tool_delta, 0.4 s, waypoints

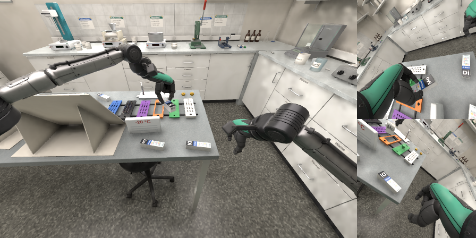R 193 371 288, 0 100 -2, -4 2 100, 26, tips 15 18 125, 15 75 125, 6 43 75, -10 40 66, -21 39 59. L -54 297 468, 1 100 -1, -80 0 -60, 11, tips 15 -29 124, 16 -65 125, 6 -45 62, -10 -43 56, -22 -42 51. Base. Head 3 36. Camera 1343, 0 66 76, 100 0 0

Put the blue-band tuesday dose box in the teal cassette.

R606561527499500520501t500500500i500500500m500499500r500500499l500500500 L500501500500500500489t502487496i502513496m500501501r500500500l500500500 B500500500
